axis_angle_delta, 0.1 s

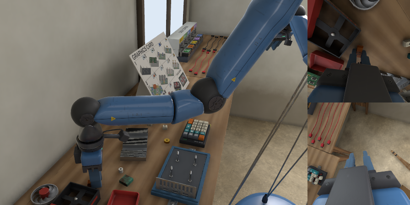R 411 -398 191, 50 -27 -82, -48 -88 0, 28. L 296 674 22, 0 0 -100, 87 -50 0, 17. Base. Camera -238 895 564, 69 -56 -47, -63 -78 0

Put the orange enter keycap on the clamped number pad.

right position: 0.0 0.0 0.0
left position: 0.2 -0.8 2.7; rotation: -0.01 0.02 -1.00 0.5; gripper: 1.2
base: 0.0 0.0 0.0
